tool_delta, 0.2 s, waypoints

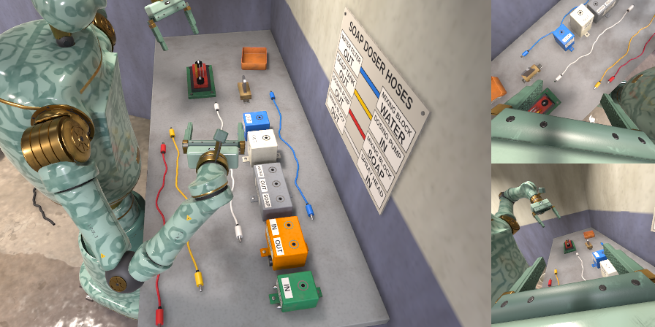R -75 564 645, -2 7 100, 100 3 2, 110. L -208 536 1042, 36 90 -25, -73 10 -68, 110. Base. Camera 1690, 0 73 68, 100 0 0

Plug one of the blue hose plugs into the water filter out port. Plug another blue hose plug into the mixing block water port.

R500501500 L501500500500500500500 B508526504
